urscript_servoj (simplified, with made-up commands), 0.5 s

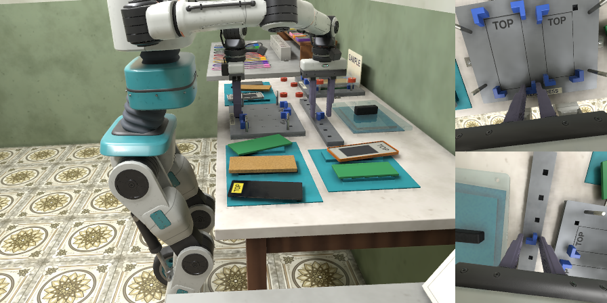R joints 94 8 -107 69 -80 76 149, 522 -20 33, 0 0 -100, -100 -2 0, 38. L joints 113 9 -120 128 -87 56 113, 264 35 31, 0 0 -100, 1 -100 0, 23. Torso joints 346. Base. Camera 247 -1225 437, -2 92 -40, 100 0 -5
right: servoj([1.6380, 0.1317, -1.8743, 1.2072, -1.3942, 1.3200, 2.5949])
right: rq_move(178)
left: servoj([1.9661, 0.1604, -2.0994, 2.2388, -1.5196, 0.9777, 1.9678])
left: rq_move(208)
set_torso([0.346])
set_base([0.000, 0.000, 0.0000])

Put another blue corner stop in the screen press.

right: servoj([1.6340, 0.1312, -1.8758, 1.2059, -1.3972, 1.3163, 2.5950])
right: rq_move(216)
left: servoj([1.9617, 0.1568, -2.1038, 2.2363, -1.5261, 0.9758, 1.9706])
left: rq_move(178)
set_base([0.000, 0.000, 0.0003])
